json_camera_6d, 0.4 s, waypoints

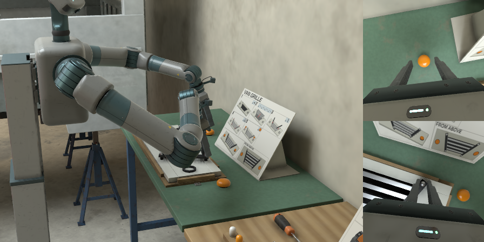R 102 131 2010, 29 85 44, 47 28 -84, 24. L 134 1 2395, 31 86 39, 30 30 -90, 75. Base. Camera 816, -1 -95 -32
{"right": {"position": [0.102, 0.131, 2.010], "rotation": [0.837, -0.446, 0.317, 0.467, 0.280, -0.839], "gripper": 0.024}, "left": {"position": [0.134, 0.001, 2.395], "rotation": [0.900, -0.402, 0.166, 0.302, 0.301, -0.905], "gripper": 0.075}, "base": [0.000, 0.000, 0.000]}

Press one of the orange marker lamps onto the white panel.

{"right": {"position": [0.104, 0.112, 1.996], "rotation": [0.833, -0.456, 0.313, 0.465, 0.273, -0.842], "gripper": 0.027}, "left": {"position": [0.133, 0.001, 2.395], "rotation": [0.900, -0.402, 0.166, 0.302, 0.301, -0.905], "gripper": 0.075}, "base": [0.000, 0.000, 0.000]}
